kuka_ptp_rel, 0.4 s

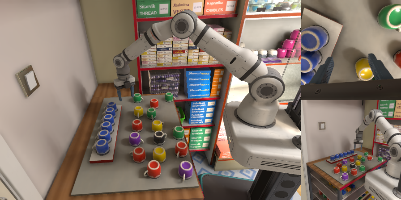R joints 12 52 73 0 54 35, 710 -134 915, 0 -1 -100, -72 -69 0, 68. Torso joints 539. Base. Camera 366 706 1441, 20 -83 -53, -98 -21 -4

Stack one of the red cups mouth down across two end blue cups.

PTP_REL {A1 5.32, A2 -6.98, A3 17.17, A4 -0.01, A5 -10.02, A6 4.44}
